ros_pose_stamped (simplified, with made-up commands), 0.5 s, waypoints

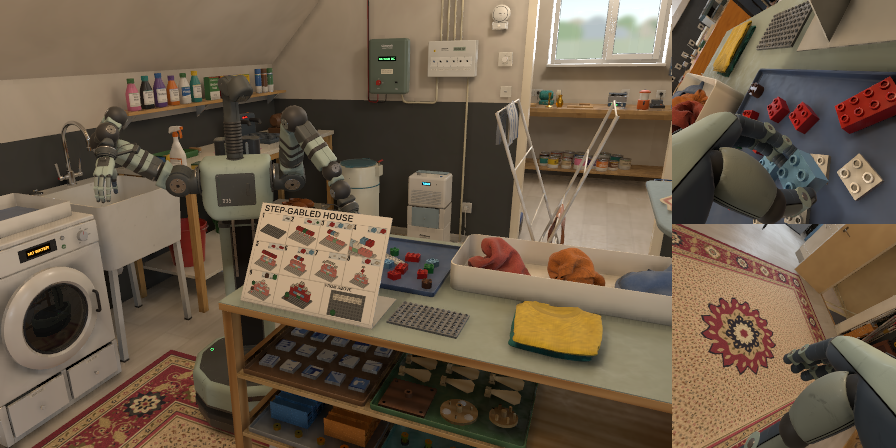R 435 -356 291, 0 0 -100, 100 0 0, 81, tips 13 -10 103, 18 89 104, 3 90 105, -11 90 102. L 446 419 73, -1 0 -100, -79 -61 1, 26, tips 13 -19 104, 20 -57 105, 5 -58 105, -8 -36 47. Base. Camera 2085 174 701, -94 10 -31, 11 99 -2
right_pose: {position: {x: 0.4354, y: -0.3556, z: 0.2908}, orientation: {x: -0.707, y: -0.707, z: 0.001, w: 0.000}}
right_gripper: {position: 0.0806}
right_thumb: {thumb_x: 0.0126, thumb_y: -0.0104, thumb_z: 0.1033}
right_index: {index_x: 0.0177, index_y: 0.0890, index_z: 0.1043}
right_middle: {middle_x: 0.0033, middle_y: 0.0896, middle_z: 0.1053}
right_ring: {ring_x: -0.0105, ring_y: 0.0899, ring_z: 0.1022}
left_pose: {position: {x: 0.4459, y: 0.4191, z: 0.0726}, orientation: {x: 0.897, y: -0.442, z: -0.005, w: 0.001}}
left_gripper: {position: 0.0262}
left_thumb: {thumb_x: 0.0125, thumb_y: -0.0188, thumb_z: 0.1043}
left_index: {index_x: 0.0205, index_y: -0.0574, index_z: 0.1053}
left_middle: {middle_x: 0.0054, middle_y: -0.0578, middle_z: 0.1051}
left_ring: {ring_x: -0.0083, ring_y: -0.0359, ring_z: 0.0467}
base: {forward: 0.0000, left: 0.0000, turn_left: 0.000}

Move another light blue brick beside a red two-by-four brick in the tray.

right_pose: {position: {x: 0.4354, y: -0.3566, z: 0.2905}, orientation: {x: -0.707, y: -0.707, z: 0.001, w: 0.000}}
left_pose: {position: {x: 0.4642, y: 0.3331, z: 0.0627}, orientation: {x: 0.877, y: -0.480, z: -0.005, w: 0.003}}
left_gripper: {position: 0.0113}
left_thumb: {thumb_x: 0.0149, thumb_y: -0.0386, thumb_z: 0.0985}
left_index: {index_x: 0.0190, index_y: -0.0469, index_z: 0.1024}
left_middle: {middle_x: 0.0046, middle_y: -0.0482, middle_z: 0.1014}
left_ring: {ring_x: -0.0082, ring_y: -0.0360, ring_z: 0.0467}
base: {forward: 0.0002, left: 0.0000, turn_left: -0.001}
